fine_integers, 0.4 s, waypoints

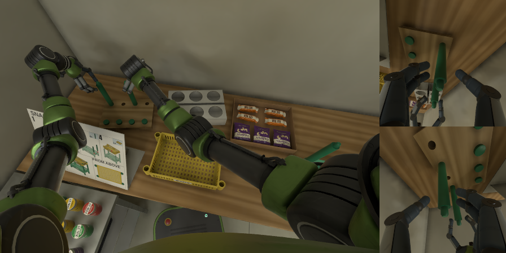R 742 193 180, 22 45 -87, -90 43 0, 50, tips 0 -34 145, 12 32 146, -12 33 147. L 770 374 184, -1 -34 -94, 100 -3 0, 49, tips 0 34 145, 12 -33 146, -12 -33 147. Base. Camera 103 -7 812, 50 -7 -86, -14 -99 0
74158,19327,18000,-14226,22602,3781,4957,0,-3386,14547,1152,3235,14623,-1151,3326,14691,77021,37437,18392,20604,20067,-3565,4916,0,3358,14546,1151,-3277,14631,-1152,-3260,14659,0,0,0

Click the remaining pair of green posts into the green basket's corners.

74645,20087,15834,-14226,22608,3782,4914,0,-3380,14551,1152,3318,14611,-1151,3316,14698,76891,36175,16109,20552,20022,-3679,4909,0,3295,14487,1152,-3241,14640,-1151,-3252,14666,0,1,0
